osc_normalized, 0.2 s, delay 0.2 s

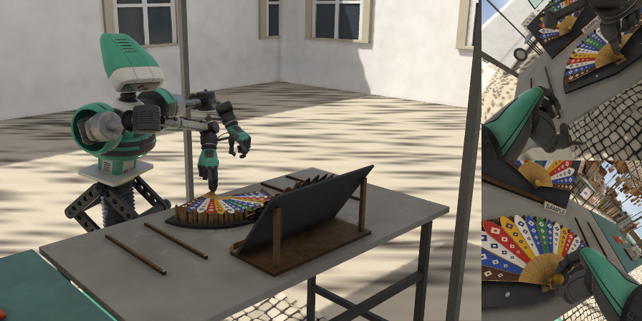R 472 -51 82, -1 0 -100, 44 -90 0, 20, tips 14 29 124, 24 63 125, 6 66 125, -10 43 56, -22 42 51. L 456 202 120, 0 0 -100, -91 41 0, 17, tips 17 -24 107, 17 -69 108, 7 -43 74, -10 -40 66, -21 -39 60. Base. Camera 1425 -1797 757, -41 87 -28, 90 43 -1

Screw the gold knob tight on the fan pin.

[0.038, -0.179, 0.112, -0.001, 0.001, 0.305, 0.18, 0.000, 0.000, 0.000, 0.001, 0.008, 0.000, 0.000, 0.000, 0.000, 0.001, -0.014, 0.002, -0.006, -0.001, -0.007, 0.000, 0.000, 0.000, 0.000, 0.000, 0.000, 0.64, 0.000, 0.000, 0.000, 0.000, 0.000, 0.000, 0.000, 0.000, 0.000, 0.000, 0.000, 0.000, 0.000, 0.000, 0.000, 0.000, 0.000, 0.000]
